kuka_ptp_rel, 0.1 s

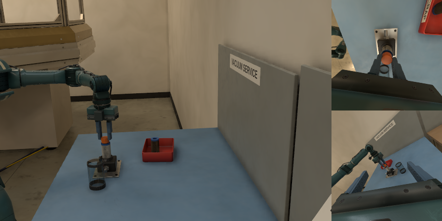R joints 11 17 -11 141 -124 61 10, 399 -41 284, 56 83 -8, 74 -54 -40, 110. L joints 84 55 -83 84 86 -92 -41, 516 343 143, 0 0 -100, 94 34 0, 29. Torso joints 400. Base. Camera 1398 -575 596, -52 81 -27, 84 54 -3

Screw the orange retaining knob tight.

R: PTP_REL {A1 1.06, A2 -0.12, A3 0.10, A4 0.25, A5 -0.15, A6 0.86, A7 1.07}
L: PTP_REL {A1 0.60, A2 0.08, A3 0.06, A4 0.05, A5 0.40, A6 -0.49, A7 -11.93}
L: GRIP(19.3)
SET_torso({t1 -5.2})
